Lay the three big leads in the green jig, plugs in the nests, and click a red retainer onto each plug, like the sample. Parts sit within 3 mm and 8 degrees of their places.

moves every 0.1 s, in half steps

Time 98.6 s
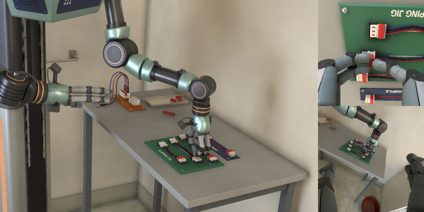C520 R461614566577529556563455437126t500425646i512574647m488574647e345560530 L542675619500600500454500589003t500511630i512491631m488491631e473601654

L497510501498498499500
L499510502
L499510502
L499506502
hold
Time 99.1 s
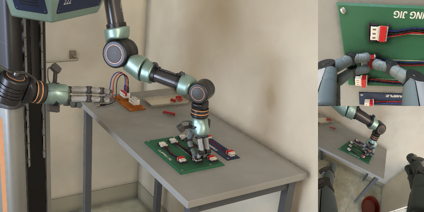C520 R461614566577529556563455437126t500425646i512574647m488574647e345560530 L542678619500600500453500588003t500511630i512491631m488491631e473601654

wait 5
L498502503t500488492i500510495m500510494
L498508503t500483487i500514491m500515490
L499510502t500482486
L497514501i500515491
hold
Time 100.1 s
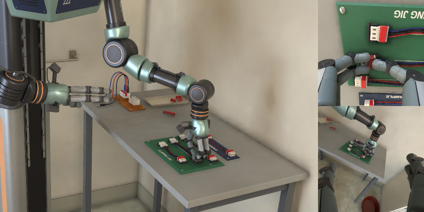C520 R460614566577529556563455437126t500425646i512574647m488574647e345560530 L542679619501600500453501588003t500511629i512491631m488491631e473601654

hold
hold
L498504503
L498498503t500486490i500512493m500512493
L499498502t500495497i500504498m500505498
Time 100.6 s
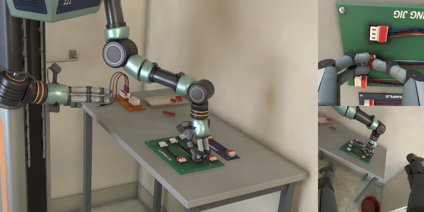C520 R461614565577529556563455437126t500425646i512574647m488574647e345560530 L542679619500600500453500588003t500511630i512491631m488491631e472601654

L499498502t500501500i500499500m500499500
Lt500502500i500498500m500498500
Lt500504500i500496500m500496500
Lt500505500i500494500m500494500
hold
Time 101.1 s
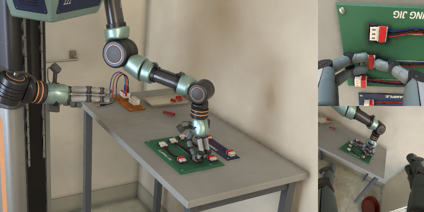C520 R460614566577529556563455437126t500425646i512574647m488574647e345560530 L542679619500600500453500588011t500515630i512486631m488487631e473601654

Li500497500
Lm500499500
hold
L499496502
L499488502
L497476501
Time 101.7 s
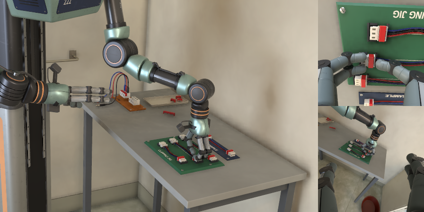C520 R461614566577529556563455437126t500425646i512574647m488574647e345560530 L542678619500600500453500588014t500516630i512485631m488485631e472601654

L497464501
L499458502
L499472502
hold
hold
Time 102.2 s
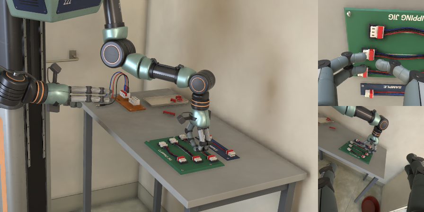C520 R461614566577529556563455437126t500425646i512574647m488574647e345560530 L542671619500600500453501588014t500516630i512485631m488485631e471601654

hold
hold
B500501500
B503509500
B509523500
L503500506500500500500 B514535500
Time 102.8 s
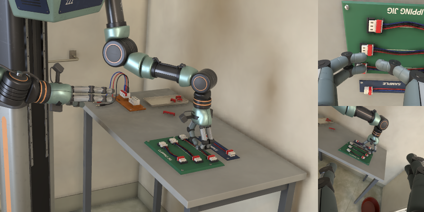C520 R463614569577528557563455436126t500425646i512574647m488574647e348560533 L545670622501600500453500588014t500516630i512485631m488485631e474601657

B515539500
B512532500
B506517500
hold
hold
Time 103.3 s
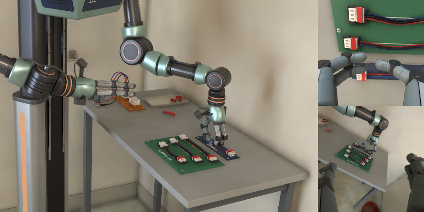C520 R474614580577529556563455437126t500425646i512574647m488574647e358560543 L555671633500600499453500588014t500516630i512485631m488485631e483601667

hold
hold
hold
hold
hold
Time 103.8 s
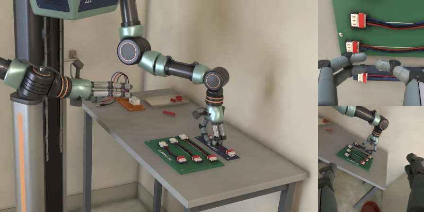C520 R474614579577529556563455437126t500425646i512574647m488574647e357560543 L555671632500600500453500588014t500516630i512485631m488485631e483601666

hold
hold
hold
L496488514495500493500
L495480532491500483500
